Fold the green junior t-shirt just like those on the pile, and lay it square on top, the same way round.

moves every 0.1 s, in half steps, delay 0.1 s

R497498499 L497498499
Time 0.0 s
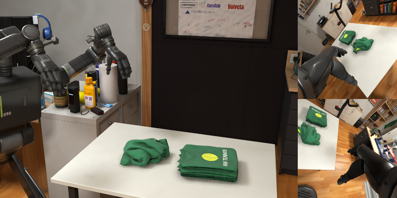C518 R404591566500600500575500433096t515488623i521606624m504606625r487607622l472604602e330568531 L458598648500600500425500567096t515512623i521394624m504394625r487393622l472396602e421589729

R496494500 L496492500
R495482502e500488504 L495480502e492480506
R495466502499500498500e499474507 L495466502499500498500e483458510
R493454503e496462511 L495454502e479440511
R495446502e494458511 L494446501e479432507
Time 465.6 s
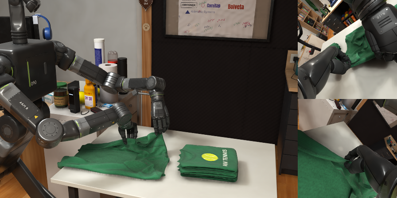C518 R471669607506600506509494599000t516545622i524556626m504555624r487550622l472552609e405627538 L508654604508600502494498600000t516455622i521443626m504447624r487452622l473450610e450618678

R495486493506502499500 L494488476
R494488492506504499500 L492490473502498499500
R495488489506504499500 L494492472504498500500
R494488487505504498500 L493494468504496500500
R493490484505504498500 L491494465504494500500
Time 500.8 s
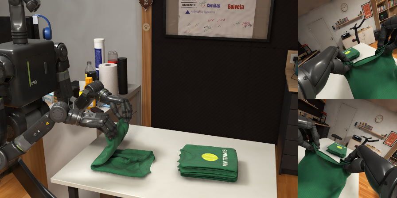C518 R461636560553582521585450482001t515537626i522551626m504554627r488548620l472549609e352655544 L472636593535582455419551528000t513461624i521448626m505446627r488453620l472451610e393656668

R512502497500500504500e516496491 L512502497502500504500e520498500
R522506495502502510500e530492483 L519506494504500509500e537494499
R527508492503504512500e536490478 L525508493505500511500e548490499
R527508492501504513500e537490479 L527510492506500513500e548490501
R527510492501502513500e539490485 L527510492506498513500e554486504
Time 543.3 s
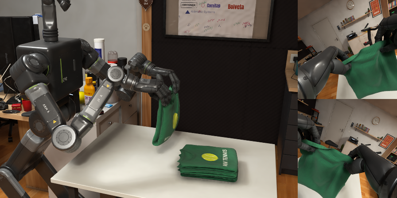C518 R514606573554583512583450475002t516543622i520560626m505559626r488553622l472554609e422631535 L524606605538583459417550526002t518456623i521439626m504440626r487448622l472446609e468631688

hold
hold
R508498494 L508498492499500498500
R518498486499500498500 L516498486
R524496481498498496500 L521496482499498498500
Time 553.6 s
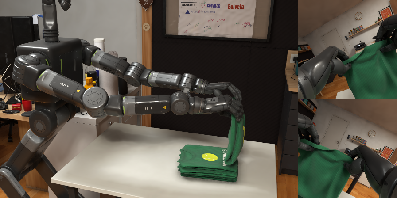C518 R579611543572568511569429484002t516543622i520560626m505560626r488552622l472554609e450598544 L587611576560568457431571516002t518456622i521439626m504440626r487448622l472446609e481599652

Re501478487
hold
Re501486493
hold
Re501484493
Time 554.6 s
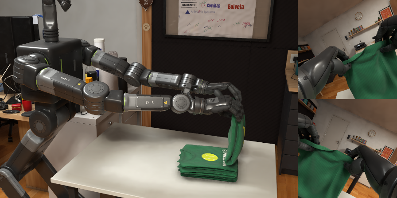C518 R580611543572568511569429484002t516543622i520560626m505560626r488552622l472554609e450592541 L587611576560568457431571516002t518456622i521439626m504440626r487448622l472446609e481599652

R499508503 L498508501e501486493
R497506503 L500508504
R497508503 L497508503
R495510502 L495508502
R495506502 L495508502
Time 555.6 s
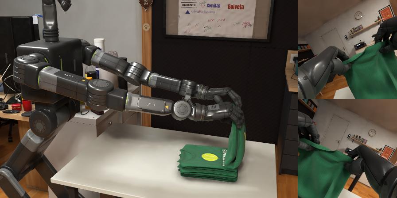C518 R581618543572568511569430484002t516543622i520560626m505560626r488552622l472554609e452591545 L587617576560568458431571516002t518456622i521439626m504440626r487448622l472446609e481598652

R466502506500500500500 L469506509
R463500501 L467508510501500502500
R465504505 L466508508
R466506508500500500500 L466508508
R466510508 L467512510
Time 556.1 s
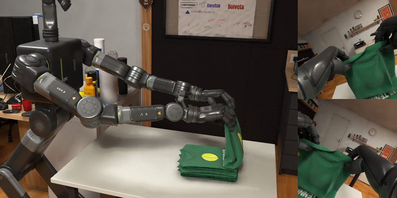C518 R573620544571569512570430484002t516543622i520560626m505559626r488552622l472554609e444607539 L580620577559569458430569516002t518456622i521439626m504440626r487448622l472446609e482606661

R465512509 L466512508
R465512511 L465512509
R465512509 L465512509
R466514508 L466512508
R466516508 L468514507
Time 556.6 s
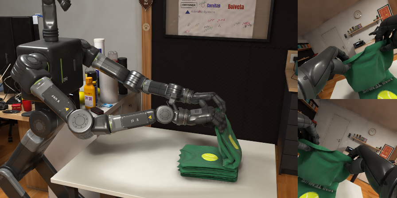C518 R564624546571569512570431483002t516543622i520560626m505559626r488552622l472554609e434619536 L570624580559569458430569517002t518456622i521439626m504440626r487448622l472446609e479615669

R471514508499500498500 L471516508499500498500
R473514508 L472516506e491518515
R473516508 L475516507
R475516507499500498500 L475516507499500498500
R476516506 L476516506
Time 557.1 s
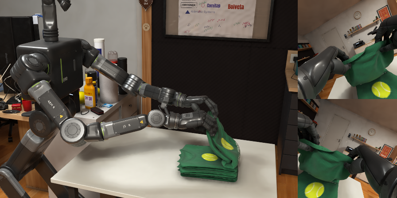C518 R557628548572569511570430484001t516543622i520560626m505559626r488552622l472554609e429625536 L564628581559569458430570516002t518456622i521439626m504440626r487448622l472446609e477619673

R479516507 L478514505
R478514505499500498500 L480514504499500498500
R480514504 L480516504
R481514506 L481516506
R483514505501500497500 L483514505499500498500
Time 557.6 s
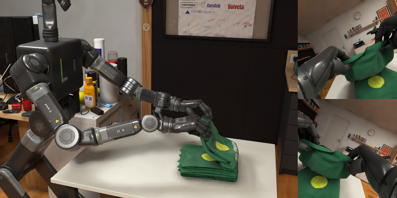C518 R552633549573568511569429484001t516544622i520560626m505559626r488552622l472554609e424631537 L559633582560568458431571516002t518456622i521439626m504440626r487448622l472446609e474624675

R483514505 L483514505
R485514505 L485514505
R489510505 L489510505
hold
L496498502
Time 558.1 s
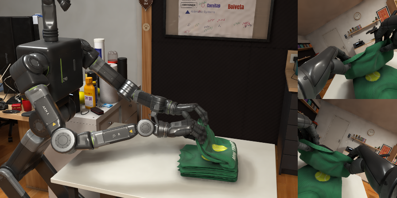C518 R548637550573567511568428484001t516544622i520560626m505560626r488552622l472554609e420635538 L555637583561567457432572516002t518456622i521439626m504440626r487448622l472446609e471628677

R498498501
hold
hold
hold
L500498500
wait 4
R493502503499500498500 L492502501499500498500
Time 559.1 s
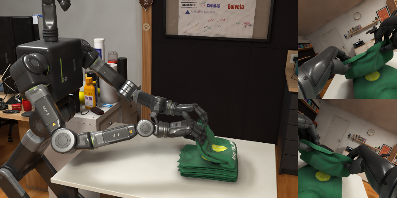C518 R548637550573567511568428484001t516544622i520560626m505560626r488552622l472554609e420635538 L555637583561567457432571516002t518456622i521439626m504440626r487448622l472446609e471628677

R488506503 L488508503
R485510505499500498500 L486510504499500498500
R486510504 L486510504
R485514505499500498500 L485512505501500497500
R485512505 L485514505
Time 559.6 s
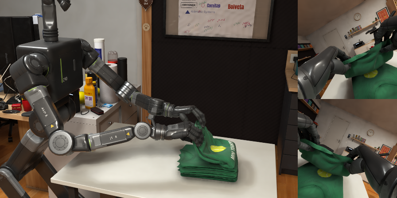C518 R545640550574566511567427484001t516544622i520560626m505560626r488552622l472554609e416638540 L552640583562566457433573516002t518456622i521439626m504440626r487448622l472446609e468631677

R483516505499500498500 L485516505498500496500e492510508
R484516503498500496500 L482518504e490512507
R484520503 L482520504499500498500
R483518505 L482518504499500498500
R483520505499500498500 L484520503498500496500
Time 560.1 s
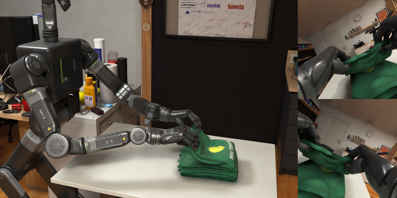C518 R542645551575565511566426485001t516544622i520560626m505560626r488552622l472554609e413641541 L548645584563565457434574515002t518456622i521439626m504440626r487448622l472446609e466634679

R485522505500500496500 L485522505
R486522504500500496500 L486522504501500497500
R488522503 L488522503501500497500
R490520502499500498500 L488520503
R490520502 L490520502499500498500
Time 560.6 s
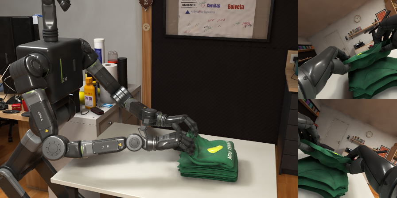C518 R538652552577563510564424485001t516544622i520560626m505560626r488553622l472554609e408645545 L545652585564563457436575515002t518456622i521439626m504440626r487448622l472446609e461638679

R490518502 L492518501
R492518501499500498500 L492518501499500498500
R492516501 L492516501
R495516502 L492516501
R495514502 L495514502499500498500
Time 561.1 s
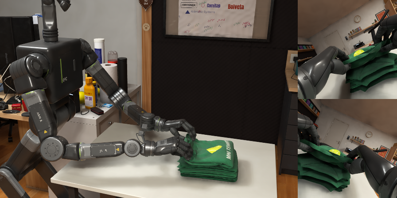C518 R536656552578562510563424485001t516544622i520560626m505560626r488553622l472554609e406646547 L543656585565562457437576515002t518456622i521439626m504440626r487448622l472446609e459640678

R496512502 L496512502
R496508502 L496506502
L498502501
R498502501500500500500
hold
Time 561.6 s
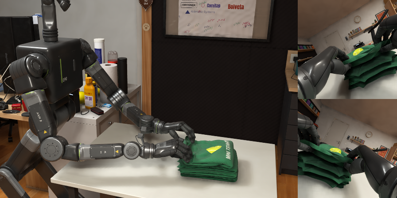C518 R536658552578562510563423485002t516544622i520560626m505560626r488553622l472554609e406647548 L543659585565562457437577515002t518456622i521439626m504440626r487448622l472446609e457641678

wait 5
R500498500t502520490i500481493m500491496l500501500 L503498501t501479490i499519493m500510496
Rt501509497i500488496m500495498r500502500l500504500 L503496501t499491496i499513496m500506497r500497500l500497500
R502496499t499495501i500497498m499499499r500506500l500505500 L502496499t498505500i499504498m500501498r500493499l500494500
R502496499t499491502i500499499m499500499r500507500l500506500 L502496499t497509502i499502499m501501499l501494500
R502496499t499488502i500503499m500503499r500508499l500506500 L503494501t497512502i500498499m501497499r500492500l500493500
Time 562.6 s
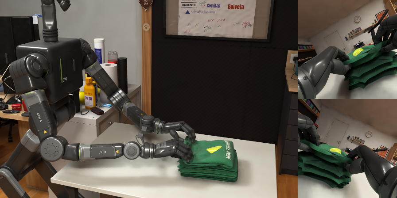C518 R536658552578562510563423485005t516540623i521559626m504560626r488557622l472558609e406647547 L543658585565562457437577515005t517460623i521440626m503440625r487443621l472442609e458641678

R503494501t499490502i500503500m500502500r500504500l500505500 L503494501m501498500r500496500l500495500
R503492501t499493500i500504500m500504500r500504500l500506500 L503494501t499509500i500496500m500496500r500495500l500495500
Lt499507500m500498500r500498500
R500496500t500495500i500503500m500503500r500503500l500504500 L500496500t499509500i500496500m500496500r500496500l500496500
R502494499t500495500i500503500m500503500r500503500l500503500 L500494500t499508500l500497500
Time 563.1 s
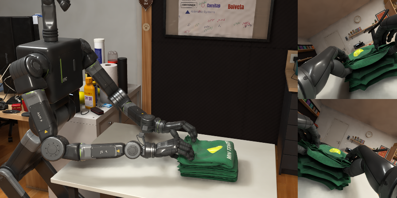C518 R537658552578562510563424485019t515529624i521563625m504564625r488564622l472566609e407646547 L544658585566562457437577515019t515471624i521437625m504437625r487436621l472434609e458640677

R503494501t500494500i500503500m500503500r500503500l500503500 L503494501t500509500i500497500m500496500r500496500l500496500
R503494501t500495500i500503500m500503500r500503500l500503500 Lt500509500i500496500m500496500r500496500l500496500
R501494502t500494500i500503500m500503500r500503500l500503500 L501496502
R500494500t500494500i500504500m500504500r500504500l500504500 L500496500t500508501i500496500m500496500r500496500l500496500
R500494500 L502496499t500508501
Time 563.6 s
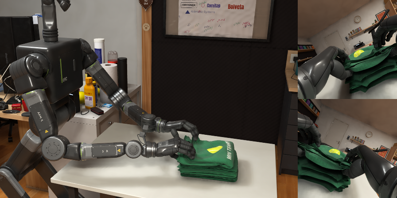C518 R538657552578562510563424485031t515523624i521568625m504568625r487569622l472571609e408646547 L545657584565562457437577515032t515478623i521431625m504431625r487431621l472429609e458640677

R503496501t500494500i500504500m500504500r500504500l500504500 L502496499t500508501i500497500m500497500r500496500l500496500
R503496501 L501496502t500507501l500498500
R501496502t500497501 L501496502
R500496500 Li500499500
Rt501499501 Lt500504500
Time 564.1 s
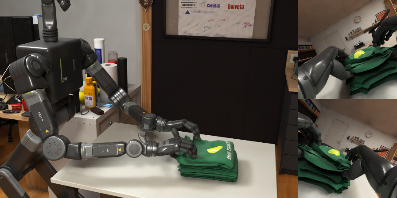C518 R539656551578562510563424485041t515517624i521573625m504573625r487574622l472576609e408645546 L546656584565562457437577515041t515483625i521427625m504427625r487426621l472424609e459639677

Rt501500500 Lt500503500
Lt500497500i500502500m500501500r500505500l500504500
Rt500501500 Lt500491499i500504500m500502500r500506500l500506500
Lt500490499
Rt499501500 Lt500493499i500503500m500502500r500504500l500504500
Lt500499500m500502500r500504500l500503500
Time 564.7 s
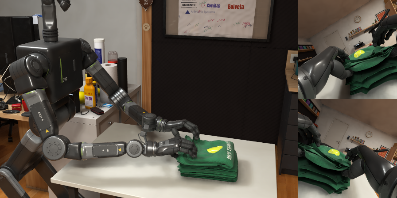C518 R539656551578562510563424485040t516519624i521573625m504574625r487574622l472576609e408645546 L546656584565562457437576515030t515474624i521430625m504429625r487432621l472430609e459639677

Rt499501500 Li500502500m500502500l500503500
Lm500502500r500503500l500503500
hold
R499498503 L498496501
Lr500501500
Ll501501500
Lt500501500
Ll500501500
hold
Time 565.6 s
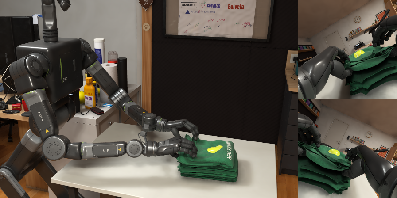C518 R539656551578562510563424485038t515521624i521573625m504574625r487574622l472576609e408645547 L545656584565562457437577515028t515475624i521433625m504432625r487437621l472436609e459639677

hold
R495498502t501499500 L495498502
R488498503 L488498503
R484498503 L485500505e499500512
R484498503 L483498505
R482498504 L483498505
R480500504 L481498506
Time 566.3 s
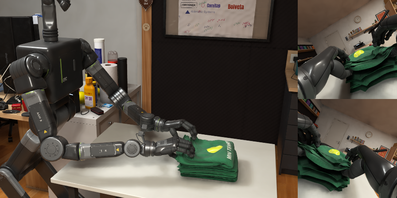C518 R536656552578562510563424485038t516521624i521573625m504574625r487574622l472576609e406646547 L543656585566562457437577515028t515476624i521433625m504432625r487437621l472436609e458640679

R478498505 L479498507
R478498505t499498501 L475498509
R474498505 L475498509
R472498506 L474498509t500502500i500496500m500497500r500491500l500491500
R472500506 L473498508t500504500i500494500m500495500r500490500l501490500
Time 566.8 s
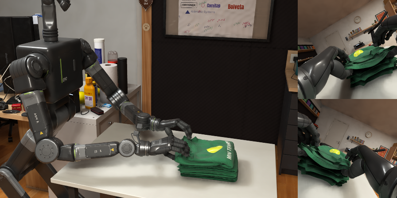C518 R531656553578562510563424485038t515521625i521573625m504574625r487574622l472576609e400648547 L538656587565562457437577515028t515475624i521433625m504432625r487437621l472436609e456642682

R472498506t499497500 L473496508r500491500l500491500
R472496506t500500499 L474496509
R472496506 L474498509
R474496505 L474498509t500501501
R476496504 L475496509e494502516
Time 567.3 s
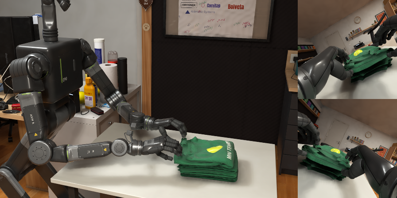C518 R523656554578562510563424485039t515520624i521573625m504574625r487574622l472576609e393650547 L531656589566562457437577515037t515479624i521427625m504427625r487426621l472425609e452644686

R478496505 L477496508
R480498504 L481496506
R480496504 L481498506
R482496504 L483498505
L488498503
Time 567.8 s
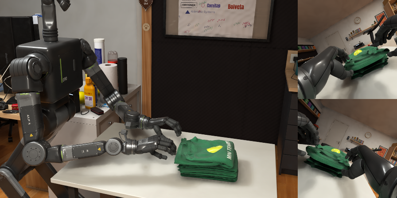C518 R518656555578562510563424485039t515520624i521573625m504574625r487574622l472576609e388651548 L525655591566562457437577515038t515480625i521427625m504427625r487426621l472425609e450645689

R496498500
hold
hold
hold
hold
R503490501 L505490502m500499500l500499500
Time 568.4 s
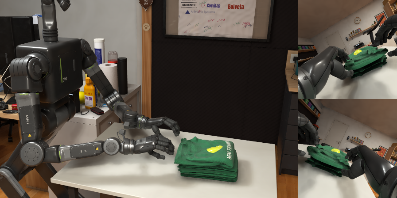C518 R516655555578562510563424485039t515520624i521573625m504574625r487574622l472576609e386652547 L524655591566562457437577515038t515480625i521427625m504427625r487426621l472425609e449645690

R507482501498502501500t500499500i500501500m500501500r500501500l500501500 L510482502501500502500t500501500i500499500r500499500
R511478500 L512478501503498501500
R512480497497502503500i500501500m500501500r500501500l500501500 L513480501503498501500i500499500m500499500l500498500
R512480497497502503500i500501500r500501500 L515482500503498501500i500499500
R512482497499504503500t500499500i500501500m500501500r500501500l500501500 L515482500503498501500t500501500i500499500m500498500r501499500
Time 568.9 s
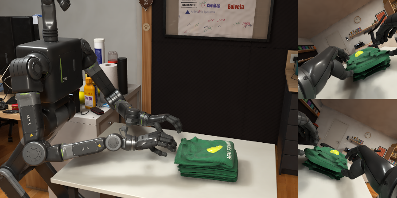C518 R519652554577563508564424485040t515519624i521574625m504575625r487575622l472577609e389651547 L527651591565563458436576515040t515481625i521426625m504426625r487425621l472423610e451644689

R514484498499504503500i500501500r500501500 L518484501503496503500i500499500
R516486497t500498500i500501500m500501500r500501500l500502500 L520486500t500502500i500499500r500498500l500499500
R521492497499502503500 L523492498
R524496496i500501500m500501500r500501500 L526496499500498500500i500499500m500499500
R530498493498500501500 L530498500e518488492
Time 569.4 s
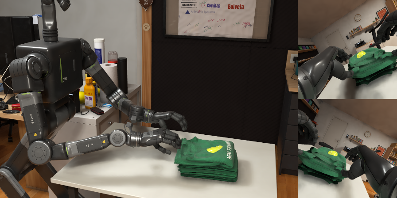C518 R524649553576565506565426484044t515517624i521576625m504576625r487576622l472579610e395650547 L533649591565565461435574515044t515483625i521424625m504424625r487423621l472421610e455642686

R534498492t500499500i500501500m500501500r500501500l500501500 L534498498t500501500i500499500r500499500l501499500
R534500494r500501500 L537500499
R529500496 L530500498
R520502496 L522502499
R514506496 L513508499
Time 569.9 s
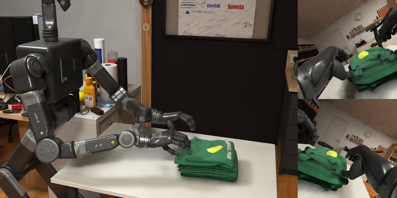C518 R532650551576565506565426485045t514517624i521577625m504577625r487577622l472580610e403647546 L541650590565565461435574515045t515483625i521423625m504423625r487422621l473420610e459639684

R508514499 L506514499
R504520500 L504518498
R504518500 L506518499
R506514499 L506514499
R508506499 L508508499
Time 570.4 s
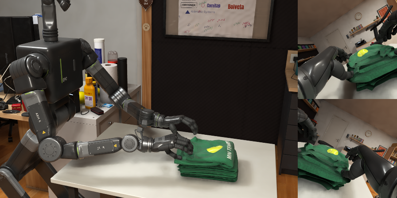C518 R534654551576565506565426485045t515517624i521577625m504577625r487578622l472580610e404647548 L543654590565565461435574515045t515483625i521423625m504423625r487422621l473420610e459640682

R510502498 L510504498t501501500
R512502497 L513502499t501502500
R514502496 L514502498t500503500
R514502496t500498501 L516502497t500504500
R514502498 L514502498
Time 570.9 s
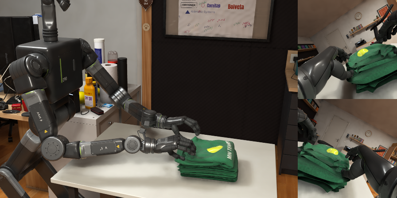C518 R537654550576565506565426485044t515518624i521577625m504577625r487578622l472580610e407646548 L546654589565565461435574515044t516482624i521423625m504423625r487422621l473420610e459639680

R514500498 L514504498t499504500
R514502498t500497500 L514504498
R516502497 L516504497502500499500
R514502498t499496500 L516504497t498504500
R510502498
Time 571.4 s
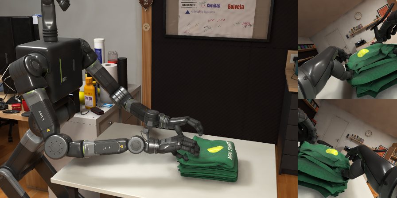C518 R541654549576565506565426485045t516517624i521577625m504577625r487578622l472580610e411644547 L550654588565565461435574515045t516483624i521423625m504423625r487422621l473420610e461637677

L505504502t498504500
Lt498505501
Rt498496500
hold
R501500502 L501502502t497505500
R501498502t497496500 L501498502t497506500
R498494501 L501496502
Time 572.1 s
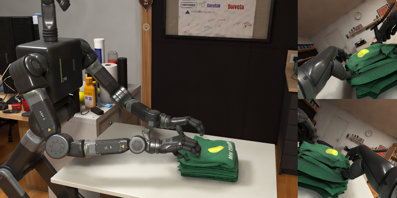C518 R541654549576565506565426485046t515516624i521577625m504577625r487578622l472580610e412644547 L550654587565565461435574515045t515483624i521423625m504423625r487422621l473420610e462637677

R498492501 L500494504
R498492501 L500492504
R499490503t499498500 L499492503e507494506
R499490503t499499500 L498492501t498502500
R503492501t500501500 L500492500t499500500
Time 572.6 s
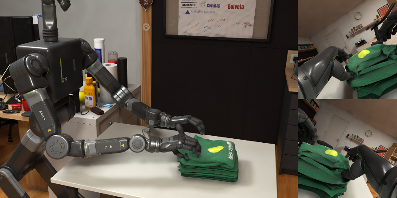C518 R541653549576565506565426485048t514514624i521577625m504577625r487578622l472580610e411644547 L550653588565565462435574515049t514487624i521423625m504423625r487422621l473420610e462637678

R506494499t501503500i500499500r500497500l500497500 L506492499t501498500i500501500r500503500l500503500
R510496498t502507500i500497500m500498500r500494500l500494500 L512492497t502493500i500503500m500501500r500506500l500506500
R511496500t501501500i499500500m501500500r500498500l500498500 L512494497t501495500i500502500m500502500r500502500l500501500
R506496499t501505500i500497500m500498500r500496500l500496500 L505496498t501494500i500503500r500504500l500504500
Rt500502500m500498500r500499500l500499500 Lt500498500m500502500r500501500l500501500
